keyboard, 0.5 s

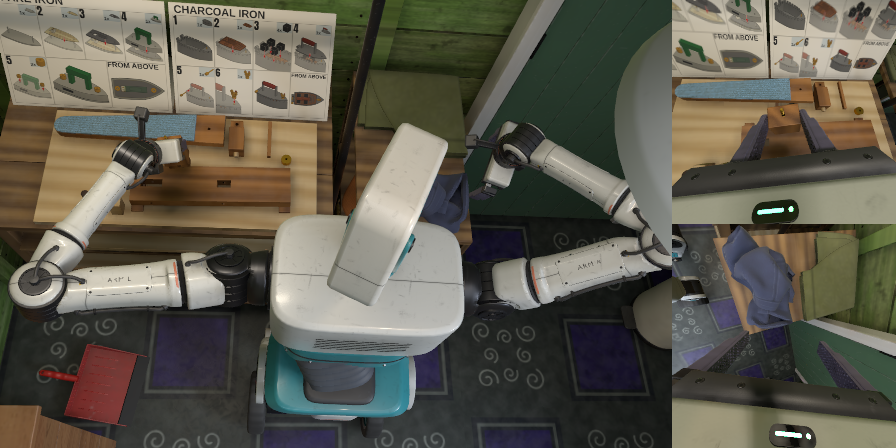R 470 1152 680, 7 94 33, 31 -34 89, 128. L -261 1237 740, 8 79 61, 98 -17 9, 57. Base. Camera 1425, 10 91 41, 99 -11 0

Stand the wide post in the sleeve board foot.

L> a52 f17 s33 i3 e4 j8 x10
